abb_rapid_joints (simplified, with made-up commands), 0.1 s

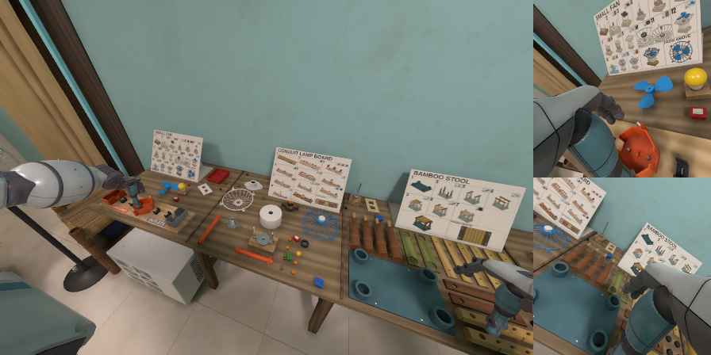R joints 77 93 -88 131 47 -49 55, 489 -430 1021, 0 -1 -100, 100 0 0, 119, tips 21 -14 152, 30 130 154, 6 130 154. L joints 87 83 -110 68 69 -29 50, 552 903 902, 1 1 -100, -72 -69 -1, 104, tips 21 4 153, 34 -120 155, 9 -120 155. Torso joints 557. Base. Camera 125 29 1552, 76 27 -60, 34 -94 0
T_ROB_R: MoveAbsJ [77.4,93.1,-87.5,130.9,46.7,-48.8,54.9], v10, fine, tool0;
T_ROB_R: g_MoveTo 119.0;
T_ROB_R: Set_thumb [21.3,-13.6,151.9];
T_ROB_R: Set_index [29.9,129.6,153.6];
T_ROB_R: Set_middle [5.7,130.3,154.5];
T_ROB_L: MoveAbsJ [87.3,83.3,-110.1,67.9,69.4,-29.0,49.7], v10, fine, tool0;
T_ROB_L: g_MoveTo 103.5;
T_ROB_L: Set_thumb [21.2,3.9,153.1];
T_ROB_L: Set_index [33.7,-119.7,154.6];
T_ROB_L: Set_middle [9.1,-120.3,154.6];
Set_torso [557.2];
Set_base [0.0,0.0,0.0];

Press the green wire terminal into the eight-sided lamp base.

T_ROB_R: Set_thumb [21.2,-13.5,151.9];
T_ROB_R: Set_index [30.0,129.5,153.6];
T_ROB_R: Set_middle [5.7,130.2,154.5];
T_ROB_L: MoveAbsJ [87.5,83.4,-109.9,68.0,69.8,-29.4,49.1], v30, fine, tool0;
T_ROB_L: g_MoveTo 103.7;
T_ROB_L: Set_thumb [21.3,4.7,153.1];
T_ROB_L: Set_index [33.7,-119.8,154.6];
T_ROB_L: Set_middle [9.2,-120.0,154.6];
Set_base [0.1,0.0,0.0];
